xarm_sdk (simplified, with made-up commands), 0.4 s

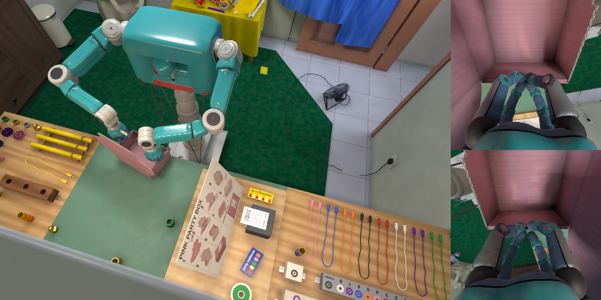R 415 -177 101, -2 1 -100, 47 -88 -1, 10, tips 0 -11 124, 13 0 124, 0 13 124, -11 0 124. L 474 28 90, 1 -1 -100, -88 -48 0, 4, tips 0 9 124, 9 0 124, 0 -8 123, -8 0 123. Base. Camera 933 481 1253, -45 -11 -88, -25 97 1
right.set_servo_cartesian([414.8, -176.9, 101.4, -179.3, 0.7, 27.8])
right.set_gripper_position(68)
right.move_thumb(0.0, -10.6, 123.5)
right.move_index(13.1, 0.0, 123.7)
right.move_middle(0.0, 12.8, 123.6)
right.move_ring(-10.9, 0.0, 124.0)
left.set_servo_cartesian([474.2, 27.6, 90.1, -179.9, -0.4, -61.2])
left.set_gripper_position(26)
left.move_thumb(0.0, 8.9, 123.7)
left.move_index(9.2, 0.0, 123.7)
left.move_middle(0.0, -8.4, 123.1)
left.move_ring(-8.5, 0.0, 123.0)
base.move(0.0, 0.0, 0.0)

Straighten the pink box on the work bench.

right.set_servo_cartesian([415.4, -176.9, 99.1, -179.3, 0.7, 27.8])
right.set_gripper_position(0)
right.move_thumb(0.0, -7.3, 123.3)
right.move_index(7.9, 0.0, 122.8)
right.move_middle(0.0, 7.6, 122.8)
right.move_ring(-7.7, 0.0, 123.3)
left.set_servo_cartesian([472.4, 28.4, 78.5, -180.4, -0.2, -61.3])
left.set_gripper_position(54)
left.move_thumb(0.0, 8.4, 123.5)
left.move_index(8.3, 0.0, 123.3)
left.move_middle(0.0, -13.3, 125.4)
left.move_ring(-17.4, 0.0, 127.0)
base.move(-0.2, 0.0, 0.0)
